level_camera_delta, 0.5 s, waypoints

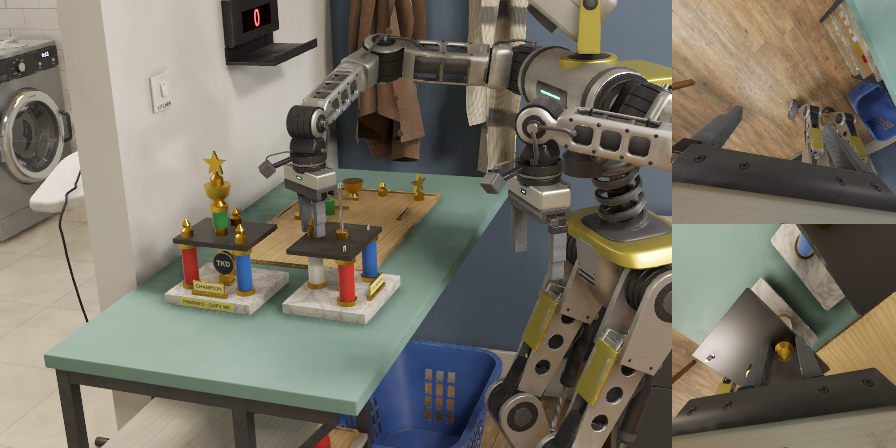R -77 648 1794, 0 100 0, -59 0 81, 32. L 274 564 1386, 0 100 0, -26 0 96, 110. Base. Camera 793, -2 34 94, 100 5 0

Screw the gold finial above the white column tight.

R500500501500504500468 L500500500 B500500500
